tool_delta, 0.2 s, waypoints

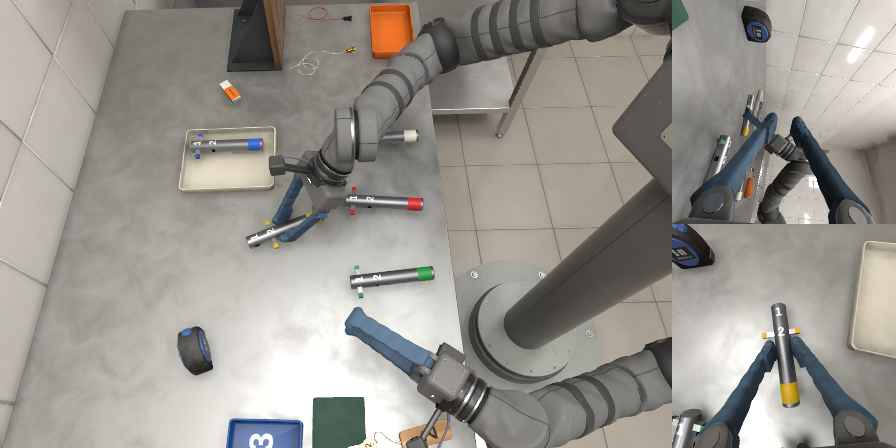R -113 781 388, -52 83 -22, -39 -1 92, 24. L 16 672 173, -82 0 57, 0 -100 0, 22. Camera 801, -2 89 45, 100 2 0

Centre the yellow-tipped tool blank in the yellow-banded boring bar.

R511500484500500500476 L500500503
